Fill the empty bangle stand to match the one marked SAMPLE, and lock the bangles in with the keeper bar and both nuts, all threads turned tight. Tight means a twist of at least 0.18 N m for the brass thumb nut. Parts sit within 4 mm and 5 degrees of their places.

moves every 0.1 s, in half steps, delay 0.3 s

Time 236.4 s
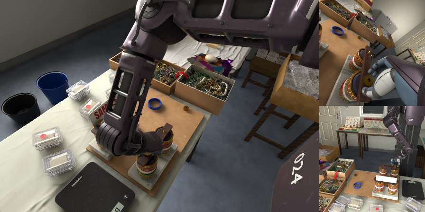C547 R499629320500600500580500559033t512516605i520563606m506562605r492534555l482533550e504534338

hold
Rt500505500i500494500m500495500
R499500497500502500500t500504500i500494500m500494500
R499500497500504500500t500499500i500499500m500494500
R499500497500514500500t500501499i500497499m500499499
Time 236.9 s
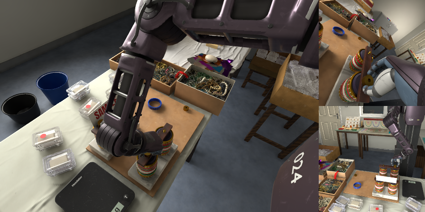C547 R499629320500600500580500559025t513520605i520558606m506559606r492534555l482533550e503534337

R499500497501550503500t501507498i499495498m499498498r500500499
R499500497501590503500t501513497i499493498m499495497r500500497l501500498
R501500498500610500500t502513497i499493498
R501500498498614499500t503510498m500496499
R502500497500614500500t503511497i499492498m500496499r500500498l501500498e553510544
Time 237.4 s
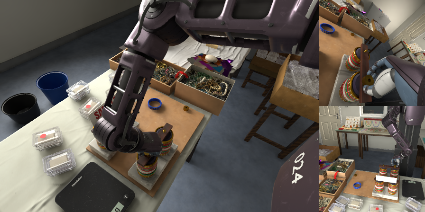C547 R499629320499600500593500537021t512522604i520556605m505556605r492534555l482533549e505535339

R502500497500614500500t503513497m500495499r500500498
R502500497500616500500r500500498l500500498
R501498498499616502500r500500498l500500498
R504500498499614502500t504513497i498492498r500500498
R504500498499614502500e582492543
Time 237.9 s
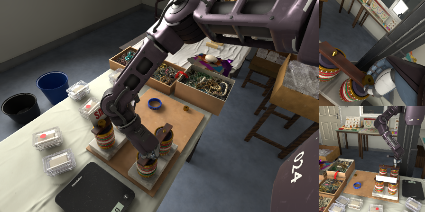C547 R499629320500600500579500439020t511523604i521555605m505555605r492534551l483533546e518538350

R502500497500614500500
R502500497500614500500r499501499l500501499
R503500495499614502500
R502498492499612502500
R501498494497598501500e480466502
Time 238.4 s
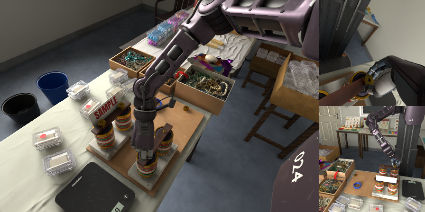C547 R499629320501600501487501401020t512523604i520555605m505554605r492534549l482533544e537537361

R500498496499584502500r500501499l500501499e497492501
R503500495502580501500e524520503
R501500494502592501500e547546503
R501498494500604500500e566574496
R503498495501608498500e556584485
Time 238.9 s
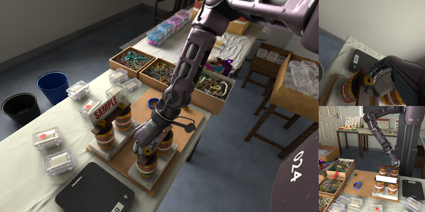C547 R499629320500600500414499449020t512522605i520554605m505553605r491535548l482535543e540530364

R503500495501600498500
R501500494500562500500
R501498494501524503500
hold
hold
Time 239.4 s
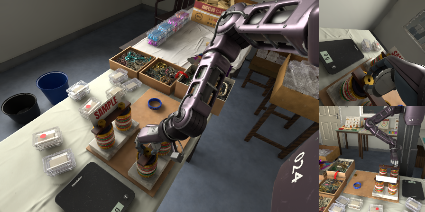C547 R499629320501600500406501534020t512523604i520555605m505554605r491535547l482535543e551547361

Rt503510497i499494498m500497498r500501499
R499500495500490500500t501503499i500498499m500499499r500501500
R499500495501452498500t500499500i500501500m500501500r500499500
R500500496501412498500t500497500i500503500m500503500r500499500
R500498496500390500500t500495500i500505500m500505500
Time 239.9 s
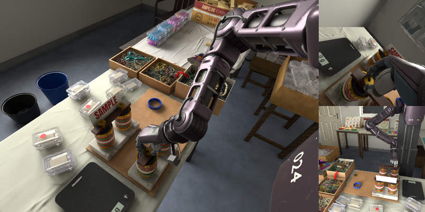C547 R499629320499600500407499538020t512523604i520556605m505555605r492536547l482535543e551549360

R499498497498386499500t501494500i500506500m500506500r500500503l500499503e476438516
R498498499498386499500t501496500i500504500r500499503
R498498499500386500500t501499500i500501500m501502500r500499506l500499505
R500498500500386500500l500500503
R499498502500386500500l500500502e420476477
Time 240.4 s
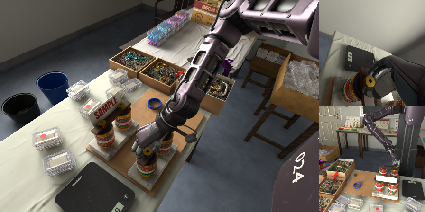C547 R499629320500600500410500456033t512517604i520562605m505561605r492535549l482534544e550538364

R498498499501386498500r500500502l500500501e434498474
R500500500501386498500e453522474
R500500500503384499500l501500501e463536473
R500500500503384499500r500500501l501499502e465544469
R499502497503386499500l500500501e461542464
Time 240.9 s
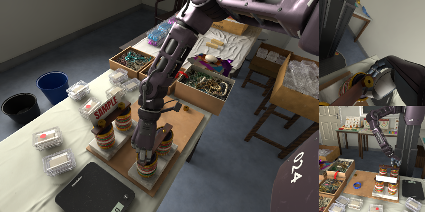C547 R499629320499600499492499400033t512516604i520562605m506562605r492534554l481534548e532530361

R499502497503386499500l500500501
R498500496503386499500
R498498496503384499500
R498498496502386501500e435484449
R499500497500386500500
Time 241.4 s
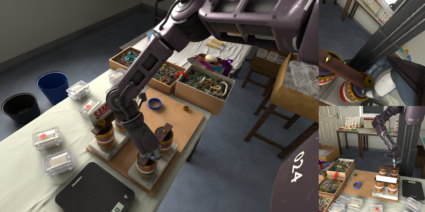C547 R500629320500600499582500443033t512516604i520562605m506562605r492534556l482533550e521538352

R498500496502386501500
R499500495502394501500
R499498495500432500500
R500498496
hold
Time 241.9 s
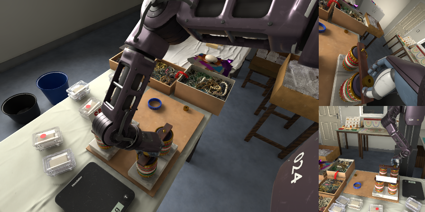C547 R499629320500600500594500533033t512516604i520562605m506562605r492534556l482533550e506535340

hold
Rt500505500i500494500m500495500
R500502496
Ri500494500m500495500e494498494
R499500497502502501500t500504500i500494500m500495500
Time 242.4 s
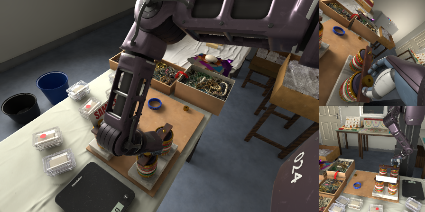C547 R499629320500600500580500560033t512516604i520562605m506562605r492534556l482533550e503533337

R499498497502504501500i499499500m500495500
R499498497500514500500t500501500i499497499m499500500
R499500497500550500500t501506498i499495498m499498498r500500499l500500499
R499500497500590500500t502511497i499492498m500495498r500500497l500500498
R501500498500610500500l501500498
